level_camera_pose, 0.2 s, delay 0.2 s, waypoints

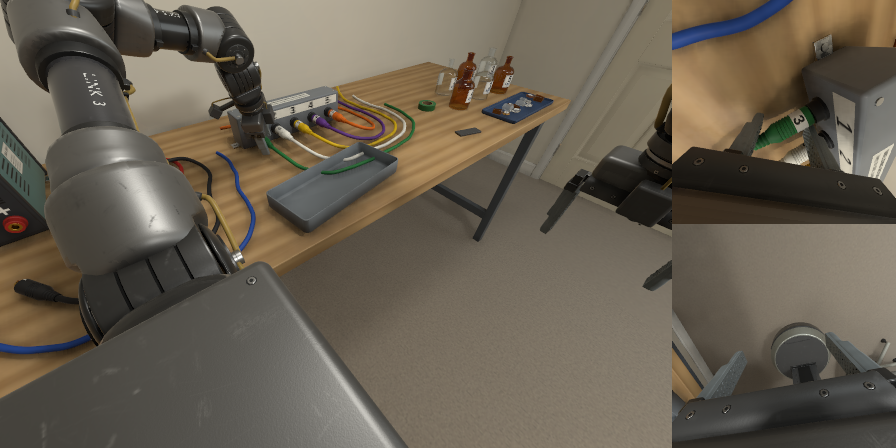R 344 276 238, 0 100 0, 62 0 -79, 110. L -197 374 718, 5 93 36, -5 -36 93, 56. Camera 1228, 0 70 72, 100 0 0
R586569309500600500562500421110 L451594429505593536495464593056

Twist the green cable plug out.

L450594430503594535495466594075
